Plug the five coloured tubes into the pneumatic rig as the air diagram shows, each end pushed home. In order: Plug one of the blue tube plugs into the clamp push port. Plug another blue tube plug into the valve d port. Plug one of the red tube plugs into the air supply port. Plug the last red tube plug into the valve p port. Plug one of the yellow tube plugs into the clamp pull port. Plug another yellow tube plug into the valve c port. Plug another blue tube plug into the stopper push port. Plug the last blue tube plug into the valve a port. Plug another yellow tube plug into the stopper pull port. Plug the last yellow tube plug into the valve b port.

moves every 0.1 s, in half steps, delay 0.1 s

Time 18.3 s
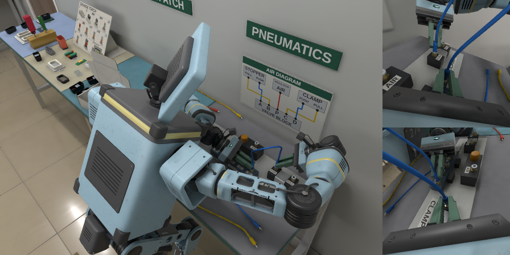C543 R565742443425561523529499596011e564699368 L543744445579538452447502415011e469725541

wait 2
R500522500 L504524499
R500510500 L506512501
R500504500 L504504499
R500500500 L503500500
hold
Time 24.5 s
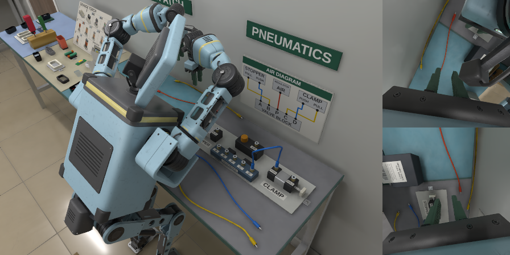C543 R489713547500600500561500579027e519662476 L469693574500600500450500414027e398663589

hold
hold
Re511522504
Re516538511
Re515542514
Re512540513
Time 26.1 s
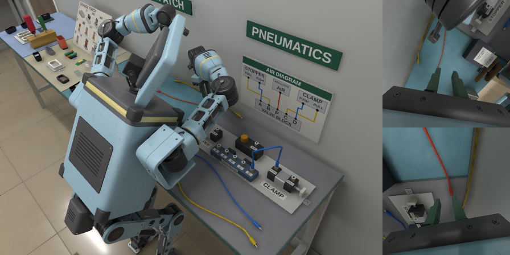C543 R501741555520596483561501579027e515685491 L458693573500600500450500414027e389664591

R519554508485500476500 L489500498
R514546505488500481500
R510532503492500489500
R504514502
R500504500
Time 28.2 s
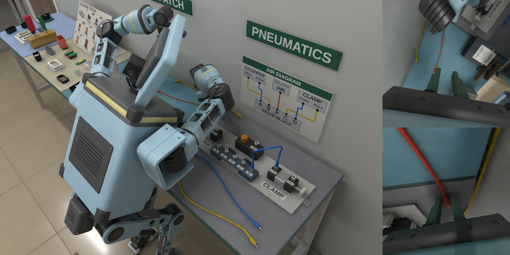C543 R510761551533591473563500578012e514696494 L456695569497600502450500414027e389664591

R525492474 L492544436509500518500e535482486
R537484457 L499554433511500522500
R546482445 L509560443512500523500
R550488440 L526564458512502523500
R550496440e551484444 L538566474511502522500
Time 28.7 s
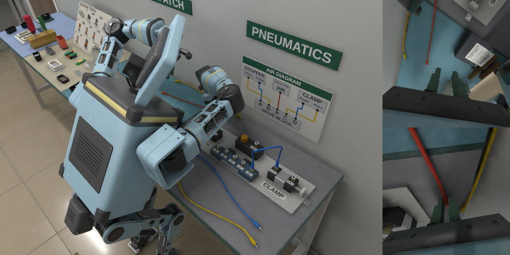C543 R520758539533591474563500578011e526691483 L457709554478597513449500414027e404662587

R550500440e547484442 L547568489512500519500e584516472
R550500440e544488439 L553566500510500517500
R551498439e541490439 L556564508509500516500
R551500439e539496438 L554566515508500514500
R550500440e535494436 L552566519507500512500e560528470
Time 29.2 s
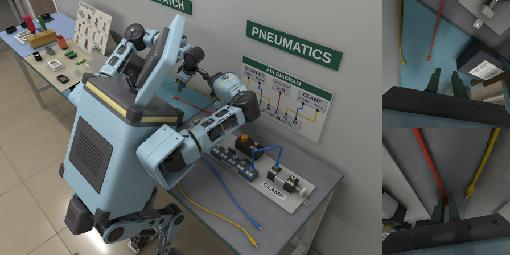C543 R533758523533591474563500578011e538688467 L471727554462590522450500414027e426669579

R547502442e530494440 L548568521507500510500e555522466
R539498453 L540572520506502508500e548532474
R529498466 L532574519505502506500e540542483
R515500484 L516566515e527538492
L504548509
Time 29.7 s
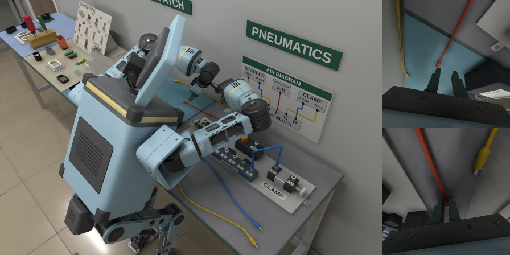C543 R542758512533591474563500578011e543687455 L481746559455586526449499414027e437678573

L500526503502500499500
hold
hold
hold
L486502518500510500500
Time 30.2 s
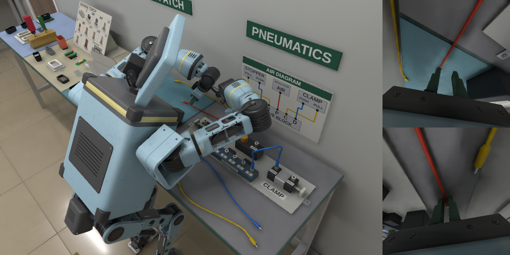C543 R542758512533591473563500578011e543687455 L481749560455586526449500414027e438680573

L472504536500522500500
L465506544500526500500
L467508542500524500500
L471522534500516500500
L475538524e485512516
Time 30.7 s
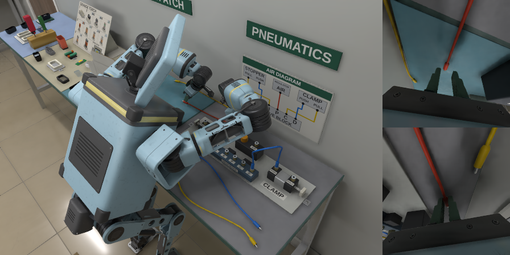C543 R542758512533591473563500578011e543687455 L473752570462586534434500425027e429679581

L486538511e498514507
L495528504e504514502
L498518501e503508500
L500512500
L500506500
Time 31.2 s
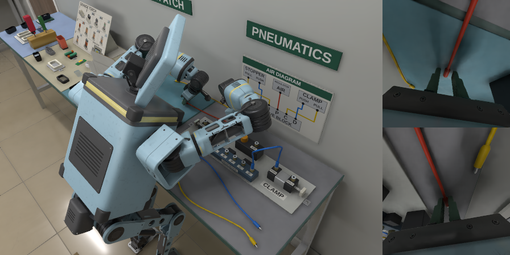C543 R542758512533591473563500578011e543687455 L471759571461586534434500425027e429682582

hold
hold
L500502500500500500473
hold
hold
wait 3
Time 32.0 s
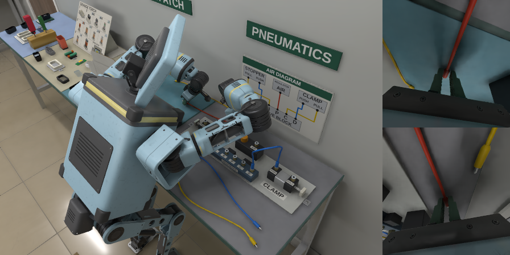C543 R542758512533591473563500578011e543687455 L471759571461586534433500425012e429682582

R500498500 L503498500
R497480502502500503500 L510484493499500498500
R492458503506500508500 L520466477496500495500
R488432501510498513500 L532450453489500488500
R489414498513498518500 L539440433484502482500
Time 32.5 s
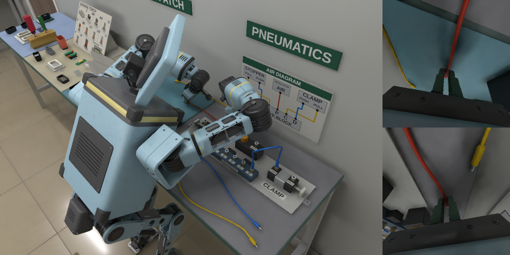C543 R541752512530592476562500578011e544684451 L474755568463587532434500425011e429679581

R491408492517498522500e506464445 L544438422480502477500e500470487
R495412484519498526500e508470434 L545444416476502475500e502476489
R500420477520498527500e510482430 L545448413475502474500e501484492
R504430472520498527500e510494430 L542454416475502474500e500486493
R506440471520498527500e508502431 L540458417475502474500e501490494
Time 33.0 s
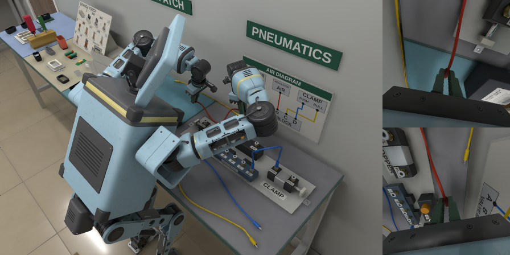C543 R540730509512599491561500579011e545678438 L484740548482597517432500427011e430674578

R506448468520496527500e507508432 L540460417475502474500e504496495
R509454466519496528500e503512435 L540464417472502473500e506500495
R509462463519498528500e503516438 L540468417474502475500e506502495
R509466463520498530500e501520439 L540468417475502474500e508502494
R511470462519498528500e499522443 L539470418475500474500
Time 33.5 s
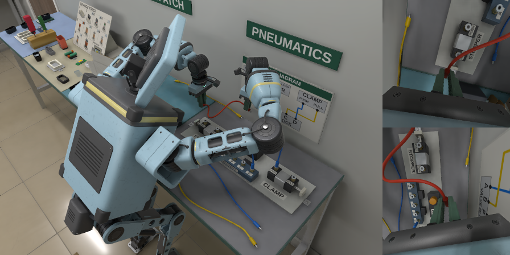C543 R542716500486599510559500581011e547680420 L495730526506600494431500428011e431673576

R514478462519498528500e497524447 L537474419474500475500
R512482463519496528500 L537476419474502475500
R511486462519496528500 L539480418475502474500
R511492462519498528500 L539482418474502472500
R511498462519498528500 L537486417472502473500e522518486
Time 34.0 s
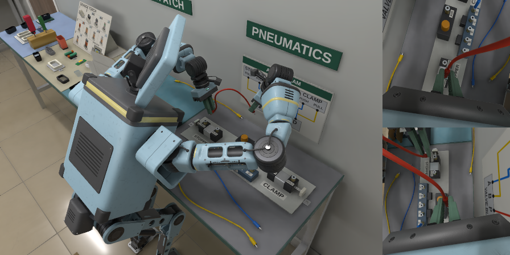C543 R545710489459587528556500583011e546688403 L507723502532590469430500429011e437677573

R512504463519498528500 L539490418474502475500
R511512464519498528500 L540496417474502475500
R511520464519496528500 L540502417474502475500
R509532468519496528500 L541510414474502475500e532532473
R507544470517498530500 L541522414476502475500
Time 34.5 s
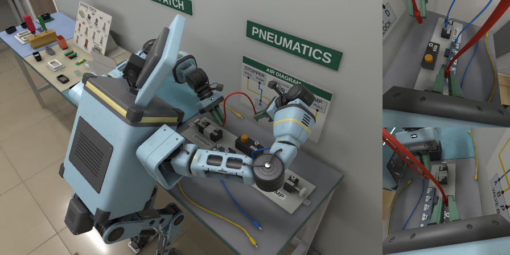C543 R548712480439569540555500584011e544695395 L516721481548572450428500430011e443683569

R504560475516498528500 L540542420479502478500
R503572480516498525500 L537558432481502482500
R500566490512498519500 L526558455489500488500
R498552497507498512500 L515550476495500496500
R496528501 L507528492499500498500
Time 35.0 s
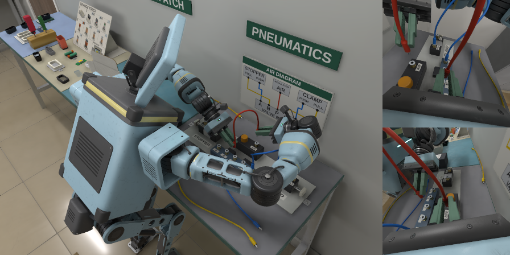C543 R549728474424545547553500585011e542704389 L527734461558552438427500432011e452700559

L502510499
hold
L500500500
L501502502
R501510502501500502500 L500510503
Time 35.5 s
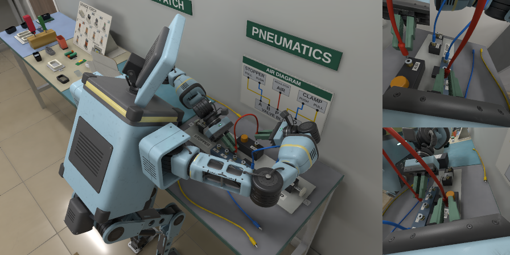C543 R549731474423544547552500585011e542704390 L527736461559552438427500432011e452702559

R503518500502500503500 L497520502498500501500
R503520500 L498522501
R500516500 L500518500
R498514501 L500514500
R500514500 L500514500
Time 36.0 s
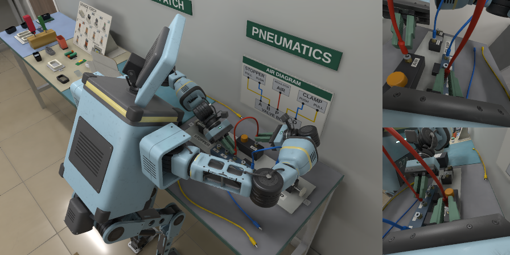C543 R549735474423542548552500585011e542705390 L527741461558551437427499432011e452705559

R500514500e501496502 L501514502e502504499
R500520500 L501516502e500506500
R500530500 L500526500e498514501
R500540500 L500534500e500518497
R498548501 L500538500
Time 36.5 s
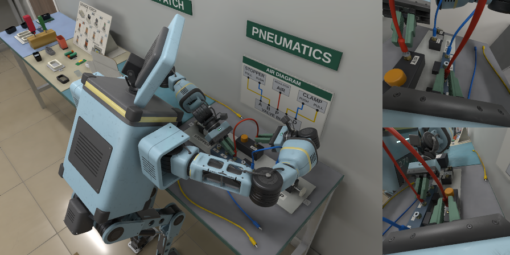C543 R550736474422539549552498585011e542705391 L527743461560549437427500432011e452708560

R500554503 L502540499
R500556503 L502536499
hold
R508506501500500500500 L507504502500500503500
hold
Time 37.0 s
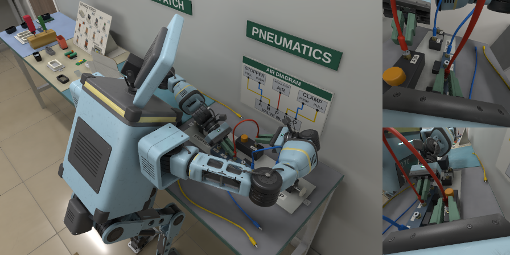C543 R550736474421536549552498585011e542706391 L527744461560548436427500432011e451710560

hold
R501498504500502497500 L507504502502498499500
hold
R502510503
R502536503
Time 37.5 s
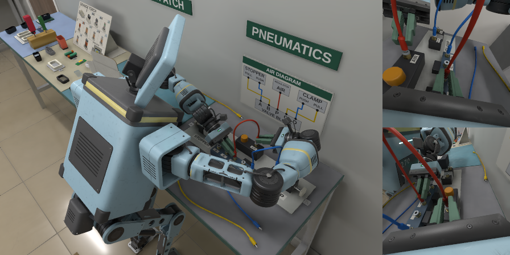C543 R550736474421537549552498586011e542706391 L527744461559549436427500432011e452710560

R502554503
R502548503
hold
hold
R502554503
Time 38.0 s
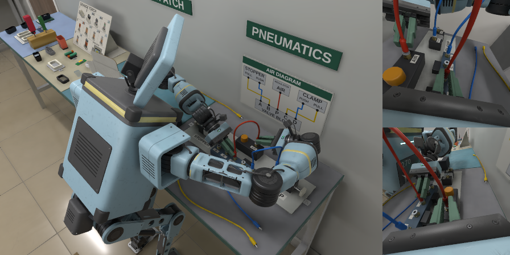C543 R550738474420534549551497586011e543707392 L527744461560549436427500432011e452710560

R502558503 L507504502
R507504502500500500500
hold
hold
R507504502502502499500
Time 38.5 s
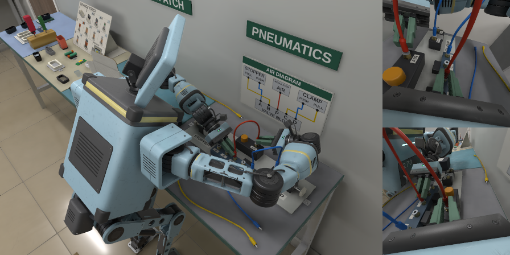C543 R550738474419533549551497586011e543708392 L527744461559549436427500432011e451710560

hold
hold
hold
L507502502
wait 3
R507496502
R507490502 L507504502
R507480502
R507472502
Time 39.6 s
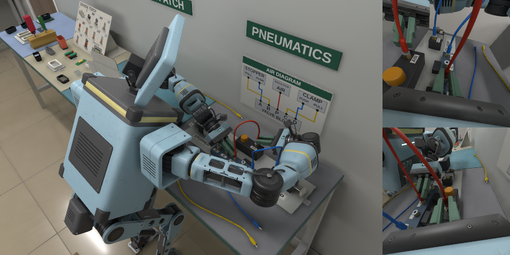C543 R550738474419534548551498586011e543708392 L527744461559549436427500432011e452710560

R507464502
R506462501
hold
R503498500
hold
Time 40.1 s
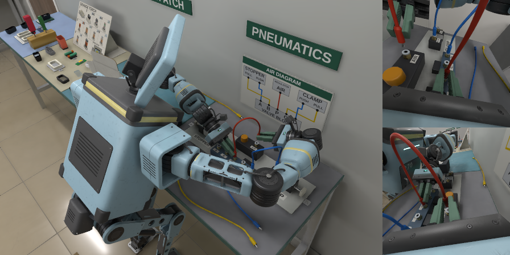C543 R551732474420533550551496586011e542707391 L527744461559549436427500432011e452710560

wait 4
R503502500
hold
hold
hold
R496506501492500493500
R491512502486500488500
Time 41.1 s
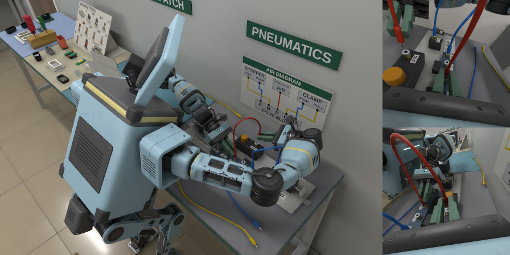C543 R551732474420535549551497586011e542706391 L527744461559549436427500432011e452710560

R493514500490500490500
R499516498
R502516499
R503514500
R501516502
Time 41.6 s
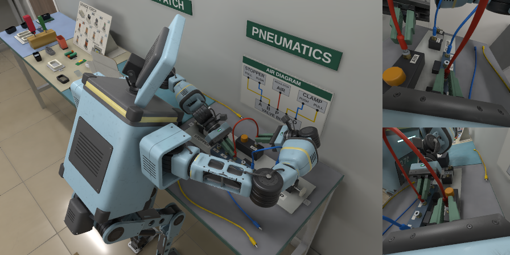C543 R550736474422541547551499586011e542706391 L527744461559549436427500432011e452710560

R500518500
R500528500
R500536500497500500500e502502503
R500542500e501504504
R500544500e501508504
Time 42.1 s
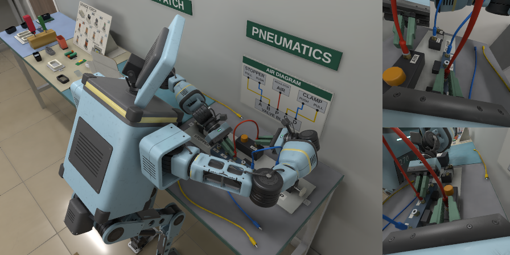C543 R550738474421539548551498586011e542707392 L527744461560549436427500432011e452710560

R500546500e501506502
Re501506502
hold
hold
R498530501 L507504502500500500516
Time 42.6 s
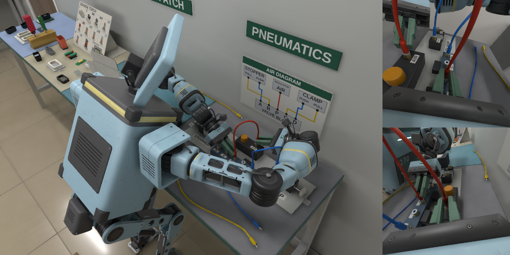C543 R550738474421538548551498586011e543707392 L527744461560549436427500432011e452710560

R498516501
R498508501
R498502501
hold
R500504500499500498516
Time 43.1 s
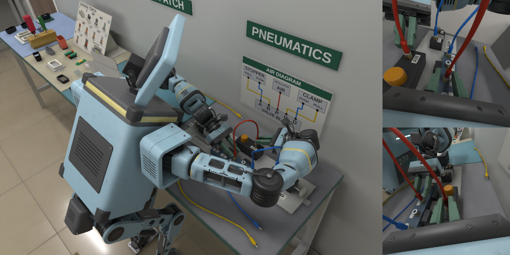C543 R550738474422541547551499586011e542707391 L527745462560549436427500432027e452710560

hold
hold
hold
R503498500 L497498502501500502500
R517490492 L486492515504502505500
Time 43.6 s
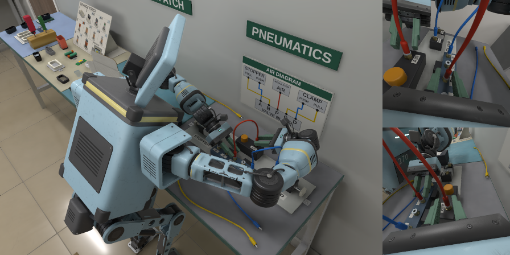C543 R550739474422541547551499586027e542707391 L527745462560549437427500432027e452710560

R532480483 L474484532509504508500
R548460477497498492500 L459472556516506515500
R552444479492494486500 L451464575523508520500
R530436500488490481500 L448460584527508522500
R502438523486488475500e510464530 L447462585528510524500
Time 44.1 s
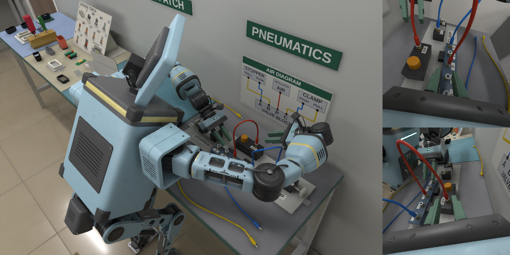C543 R560727470424550542548499588027e545703396 L517737477548567443424500435027e444688569

R476444541486488471500e509460526 L447462585528512524500
R460450550486488471500e508462527 L448460587528512521500
R451460555486488471500e508470531 L449462589528510521500
R445460559488488471500e505466536 L450458590528510521500
R440466560490490473500e507468542 L451462592530510520500
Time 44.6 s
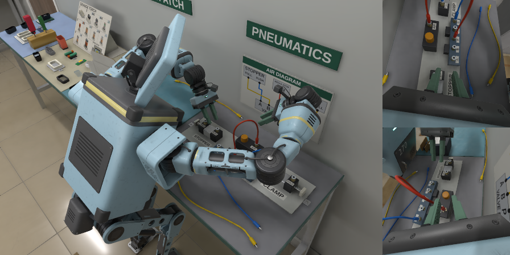C543 R550714483437573526537499593027e547693405 L503726501529587459418500443027e433676577

R439468559490490473500e505464546 L453460593530510520500
R439470559490490473500e504462555 L453460593530510520500
R439472561492490473500e501458557 L451460595529510518500
R436474561494490475500 L452462596526508515500
R435474559492490476500 L455462597526508515500
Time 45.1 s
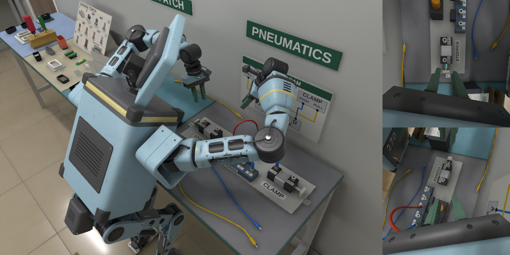C543 R533706500456589514528499596027e547682420 L490715526511598482413501450027e422667581

R436476561492492476500 L455462597525508514500
R436476561494492475500e482452576 L455460597522506513500e456476511
R433478561496490475500e475450576 L457460595517504510500e450478513
R433478561496490475500e467452580 L457462593513504508500e450488517
R433480561495492476500e463454583 L456462591e444498522
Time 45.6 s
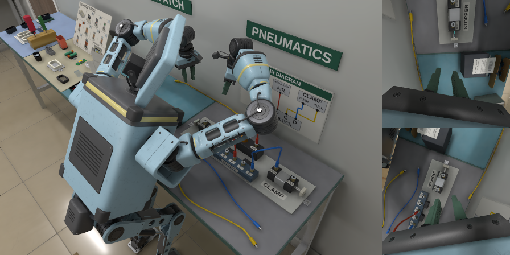C543 R515700516477597505519500598027e542670441 L477705551501600499411500455027e409662585

R433480561495492476500e454454582 L459462591e441502522
R431482562496492478500e447456583 L459464591e444504519
R433482558498492477500e442460579 L459466586503500500500
R448486547498492481500e449468561 L467470570
R462490533498494487500 L477478550
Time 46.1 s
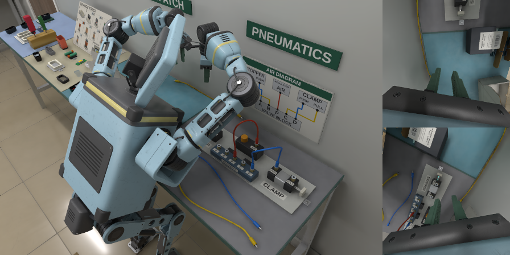C543 R497696531497600500512500599027e528659462 L467695574501600500410501456027e395663590

R482496516500498493500 L489490526
R494498505 L499498508500500500500
hold
hold
L500500500
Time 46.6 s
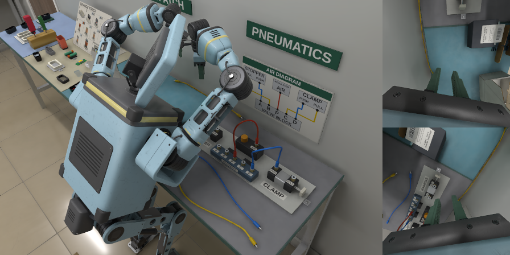C543 R495695533500600500511500599027e525657465 L465694577500600500410500456027e394663590

hold
B498498500
B493491500
B486483500
B480476500
B478475500
